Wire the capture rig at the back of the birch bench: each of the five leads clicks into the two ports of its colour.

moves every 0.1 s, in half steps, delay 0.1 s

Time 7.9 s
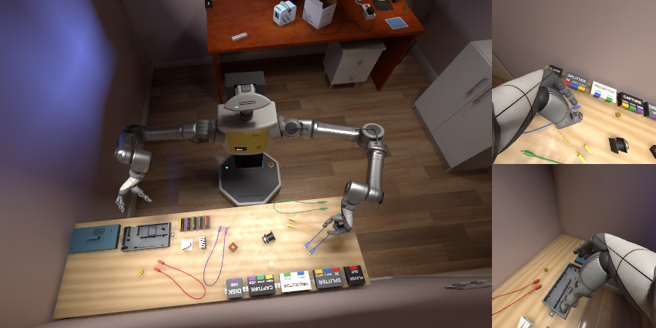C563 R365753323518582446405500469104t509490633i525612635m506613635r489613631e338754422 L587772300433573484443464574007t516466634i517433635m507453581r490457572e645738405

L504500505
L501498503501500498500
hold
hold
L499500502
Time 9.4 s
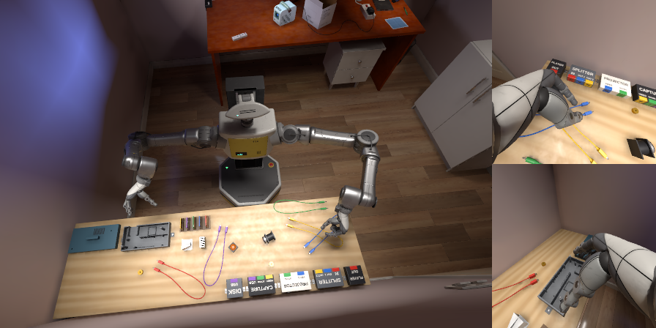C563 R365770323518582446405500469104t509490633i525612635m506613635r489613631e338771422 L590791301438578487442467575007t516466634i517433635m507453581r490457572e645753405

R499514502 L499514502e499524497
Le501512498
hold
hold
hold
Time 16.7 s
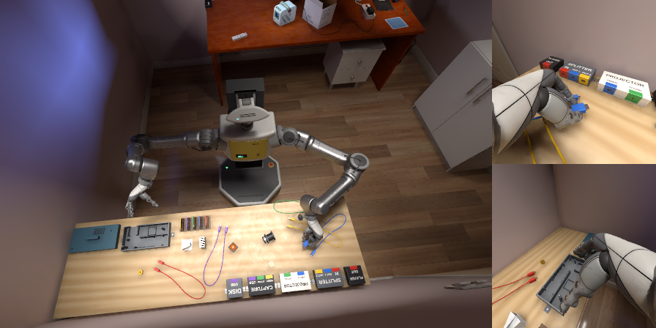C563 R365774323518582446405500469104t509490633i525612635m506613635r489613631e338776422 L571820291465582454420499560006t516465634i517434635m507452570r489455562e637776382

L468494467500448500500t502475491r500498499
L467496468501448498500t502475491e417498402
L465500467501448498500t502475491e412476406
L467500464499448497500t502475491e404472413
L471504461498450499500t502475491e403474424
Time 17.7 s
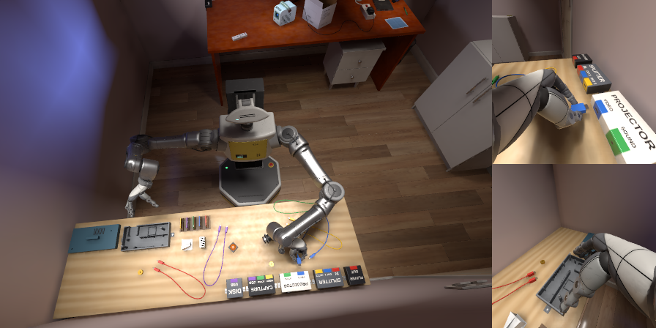C563 R365775323518582446405500469104t509490633i525612635m506613635r489613631e338776422 L560823270509582443401499483006t516465634i517434635m507451568r489453560e598772343

L502512492t502475491e490492492
Lt502475491
L502502501t502475491
Lt502475491
Lt502475490
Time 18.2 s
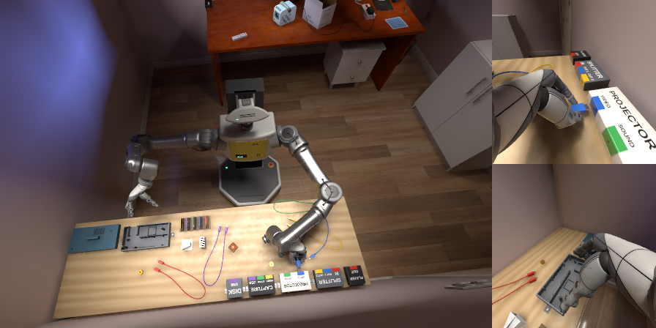C563 R365775323518582446405500469104t509490633i525612635m506613635r489613631e338776422 L560827268509582443401499483006t516465634i517434635m507451568r489453560e596770342

Lt502475490
Lt502475490
Lt502475491
Lt502476491
L501498503499500497500t502476491
L498500499501502487500t502476491i504522491e475490487
L494502494503502479500t502476491i504522492e458478481
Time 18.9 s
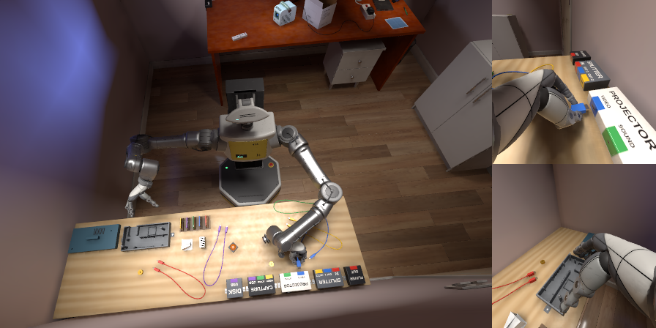C563 R365775323518582446405500469104t509490633i525612635m506613635r489613631e338776422 L560827268510582443401500483006t516465634i517434635m507451568r489453560e596770342

L496500491502502483500t502476491e461476483
L501498489t502476491e476484489
L504498489t502477491e487492495
L503500490t502477491e485492494
L504502493t502477491e489490496
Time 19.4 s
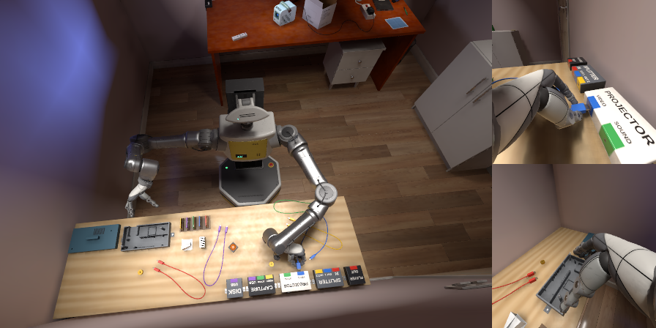C563 R365774323518582446405500469104t509490633i525612635m506613635r489613631e338776422 L559827265518581444402511485006t516465634i518434635m507451568r489453560e589765339

L504500497t502477491e492488498
L505502498t502477492e494490499
L506504497t502477492e494492499
L504500493t502477492
L503496490t502476492i503521492
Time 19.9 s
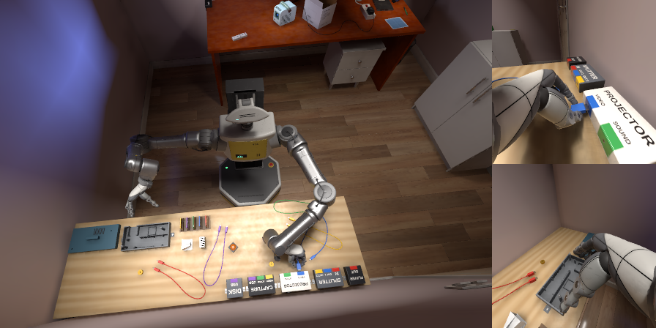C563 R365775323518582446405500469104t509490633i525612635m506613635r489613631e338776422 L560828264518581444402511485006t516465634i517434635m507451568r489453560e587762339

L503498490t502476491
Lt502476491
Lt502476491
Lt502476491
Lt502476491
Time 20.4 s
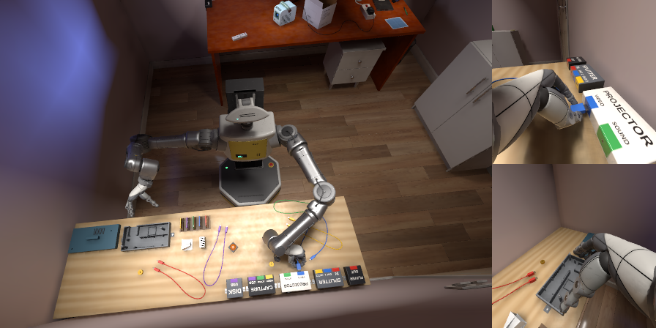C563 R365775324518582446405500469104t509490633i525612635m506613635r489613631e338776422 L560828264518581445402511485006t516466634i517434635m507451568r489453560e586761339

Lt502476491
Lt503471489i505525490
L505502491t505461481i507535481
L503502490t505461480i504538479
L501502487t505460480i498538478
L504502489t505460480i505539478
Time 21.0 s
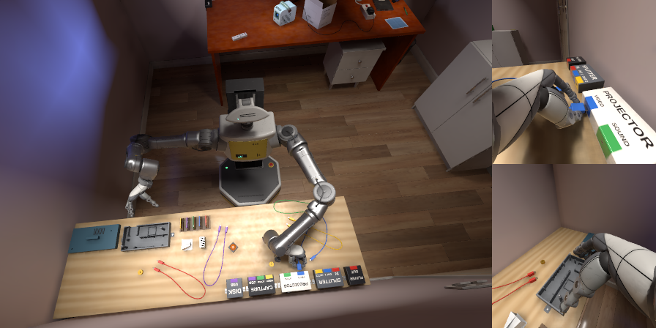C563 R365774323518582446405500469104t509490633i525612635m506613635r489613631e338776422 L560828263518581444402511485005t516464634i520434635m507451568r489453560e586762338

L507502488t505459480
L507504483t505459480
L504506484t505460480
L503504486t505460480
Lt505460480
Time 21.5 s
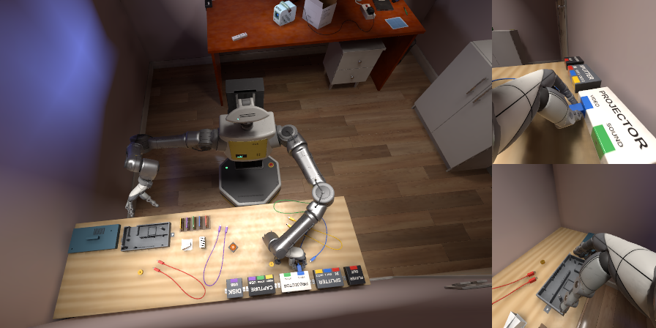C563 R365775323518582446405500469104t509490633i525612635m506613635r489613631e338776422 L560828261518581444402511485005t516464634i517434635m507451568r489453560e585762338

Lt505460480i508539479
Lt505460480
Lt505460480
Lt505460480
Lt505460480
Lt505462482i508536481
L503500495t503470487i505530487m500500499
L502498501t502477492i504522492
L501496503t502483494i503517494
L501496503t501486496i501514495
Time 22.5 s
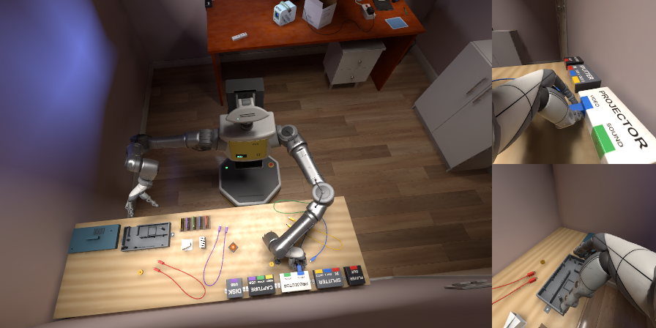C563 R365775323518582446405500469104t509490633i525612635m506613635r489613631e338776422 L560828261518581444402511485005t516464634i518434635m507451567r489453560e585762338

L500496504t501488497i501512496
Lt501490497i501510497
Lt501491498i501509498
Lt501492498i501508498m500500501
Li501508498
Lt501493498m500500502r500501501
Li500507498
Lr500501502
Lt501495499i501505499r500500501
Lt500498500i500502500r500500499
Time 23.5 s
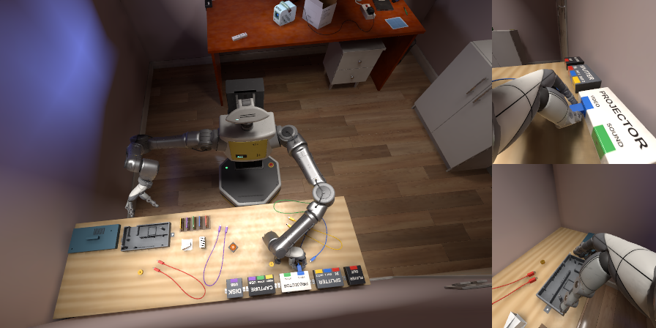C563 R365775323518582446405500469104t509490633i525612635m506613635r489613631e338776422 L560828261518581444402511485007t516466634i517432636m507451569r489454562e586762338

Lt500501500i501500500
L503498504i500500499
Lt500501500i500499500
Lt500501500i500499500m500500499
Lt500503500i500497500
Lt499505500i499496500m500500502r500501503
Lt499504500m500502507r500501506
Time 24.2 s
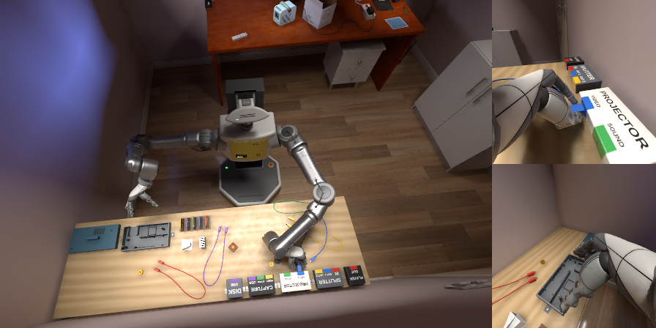C563 R365775323518582446405500469104t509490633i525612635m506613635r489613631e338776422 L560828262518581444402511485011t515468635i517430636m507451568r489454560e586762338

Li500499500m500502508r500501507
Lm499500503r500501506
Lm499500502r500501505
Lm500501503
L502498501m500501504
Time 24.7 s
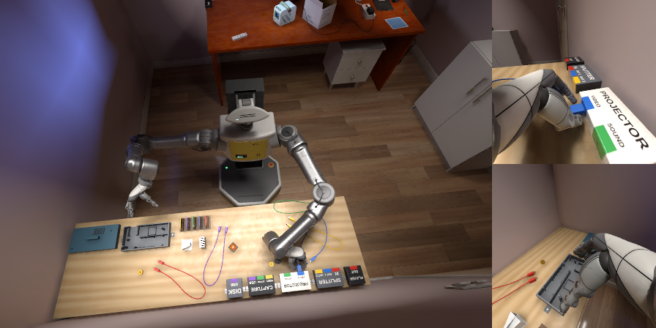C563 R365775323518582446405500469104t509490633i525612635m506613635r489613631e338776422 L560828262518581444402511485016t515472635i517427636m507453575r489456569e586762338

L500496500
L502490501m500499502
L500480504
L501466507
L500452512
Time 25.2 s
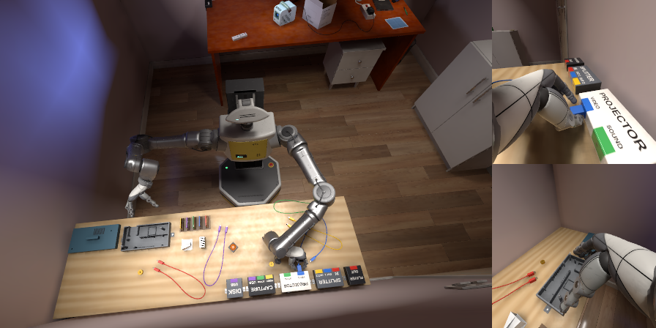C563 R365775323518582446405500469104t509490633i525612635m506613635r489613631e338776422 L560826262518581444402511485015t515472635i517427636m507453579r489456571e586761338

L501436523
L499428531e505440512
L497440530e495430513
L498456524e492442511
L501476514
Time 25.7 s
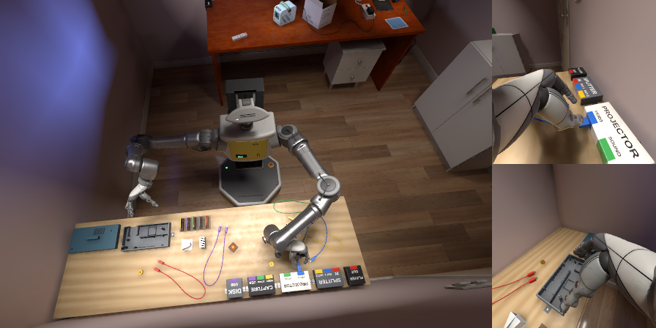C563 R365775323518582446405500469104t509490633i525612635m506613635r489613631e338776422 L560811267518581444402511485015t515472635i517427636m507453580r489456571e588747342

hold
hold
hold
hold
L513500505499508502500t501495500i500505500
